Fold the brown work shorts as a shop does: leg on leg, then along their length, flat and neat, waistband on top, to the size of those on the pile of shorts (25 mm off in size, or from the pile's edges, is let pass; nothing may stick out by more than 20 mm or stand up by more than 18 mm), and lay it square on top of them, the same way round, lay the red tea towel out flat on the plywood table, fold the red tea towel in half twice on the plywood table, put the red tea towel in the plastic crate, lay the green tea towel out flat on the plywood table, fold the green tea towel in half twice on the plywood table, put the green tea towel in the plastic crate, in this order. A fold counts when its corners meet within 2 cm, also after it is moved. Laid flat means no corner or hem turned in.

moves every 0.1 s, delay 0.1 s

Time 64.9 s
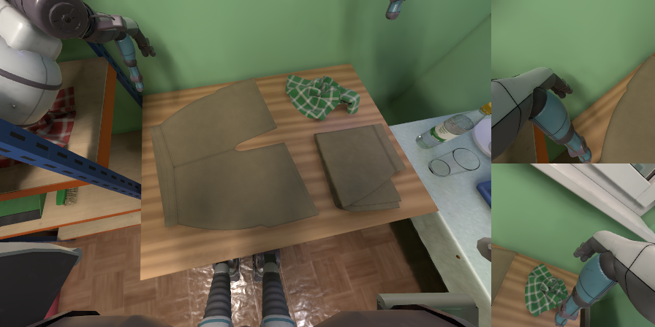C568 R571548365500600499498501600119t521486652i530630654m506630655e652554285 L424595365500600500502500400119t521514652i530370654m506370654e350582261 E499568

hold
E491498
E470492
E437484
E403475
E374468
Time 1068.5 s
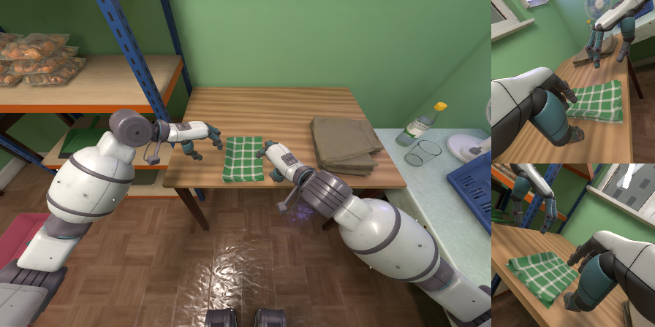C554 R520626337479587544463451579066t517513651i535601659m503598657e634623233 L467622349523596517421529446065t520486653i532398657m505403656e374623247 E500554

R501503486505500503500t502498501i497507498 L500501473507489493500t501503500i499498499m500493499
R501503487506500503500t501501500m501504499 L501502474506489493500t501500500
R501503487506501502500t501501500i498498498 L502502476506489493500
R501504487506501502500i499497498 L502503477506489493500
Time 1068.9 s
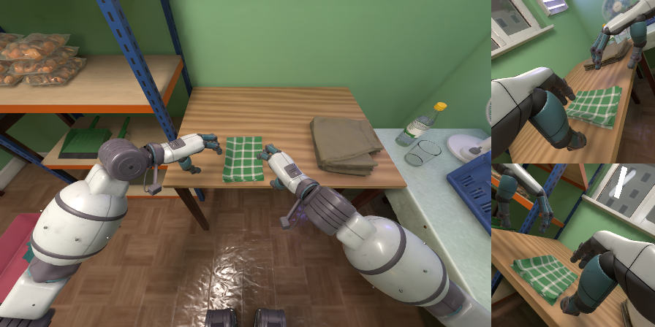C554 R520626332476583551465444575080t519508652i532610657m505606655e634624221 L467622339528591530433541438077t521491653i531393655m505394655e374628225 E500554

R500503489506500503500t501501501i499497499 L503503479507489493500i499501499
R500504490506500503500 L504503481507489493500t501499500
R500504490505500503500e494503473 L505502483507489494500
R500504490506501503500t501501500i499499499e492504472 L505503484507489494500
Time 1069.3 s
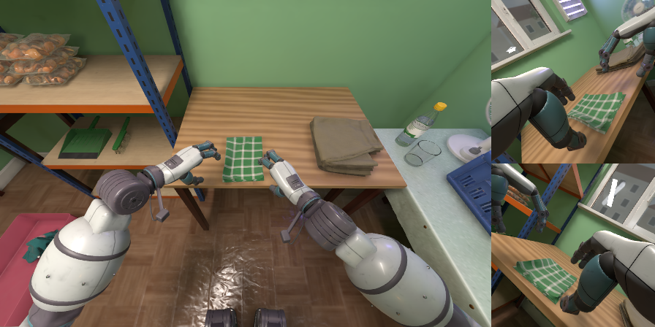C554 R520627327473577557467437570077t520509653i531607655m505606655e632625209 L468623331532585543448553433076t521491653i530394655m505394655e383635204 E500554

R499504491506501503500t501501500e487506469 L505504486507489494500
R499506491507501504500e479510462 L506506486508490494500m500501500
R499505492507502505500e472512458 L507507487510490494500
R499507491507502505500e467513456 L509511487510490494500
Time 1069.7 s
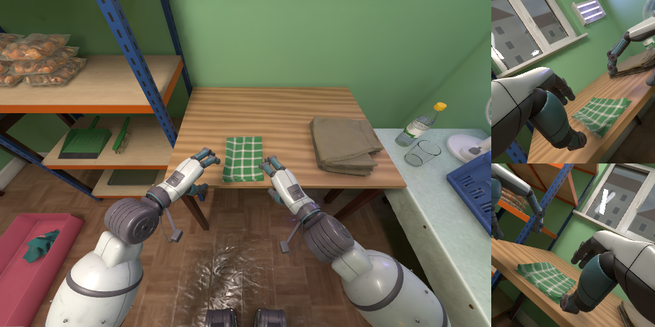C554 R520629324469570564472429564076t521510653i530606654m505606655e628628197 L470624326531577556463564433076t521490653i530394654m505394655e400640184 E500554

R498506492507503505500e462513455 L510513488510490494500
R499509492507503506500e457512454 L510515489510491495500
R499509493507502506500e451511455 L509516490510491495500
R499511494507502505500e446511456 L510518491510491494500
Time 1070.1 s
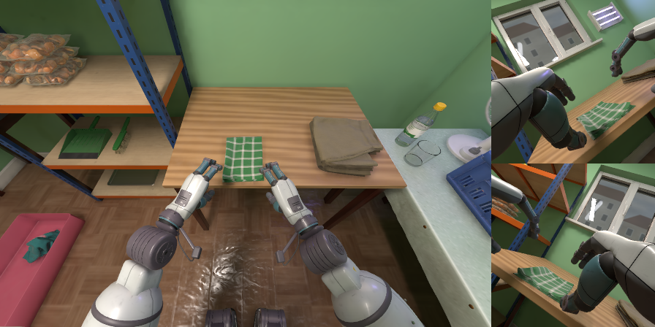C554 R519631321466561571480421558076t521510653i530606654m505606655e613633179 L474629322528565570478576439075t521490653i530394654m505394655e418640165 E500554

R499511496508502505500e440510460 L510519493510491494500
R500514497508502504500 L510521495510492495500
R500520499509502503500 L510524497511494497500
R499528501510501501500 L510532499511497498500
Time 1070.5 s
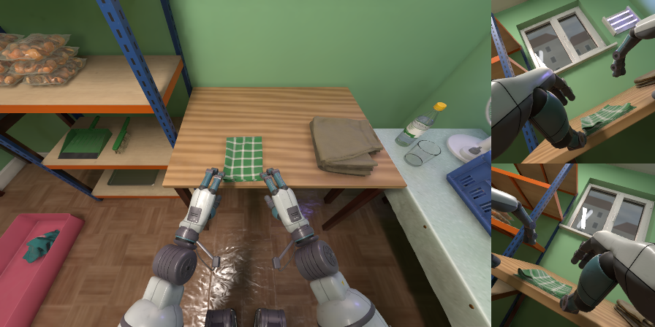C554 R519636319465551579486414549076t521510653i530606654m505606655e591636162 L478636320524552582491585448075t521490653i530394654m505394655e430637154 E500554

R498535502511500500500 L509535501511500499500e475503515
R498535503511500500500 L508534503512500500500e472506521
R498529504509500500500 L507527506510500500500e481507522
R498518508506500500500 L505516510506500500500
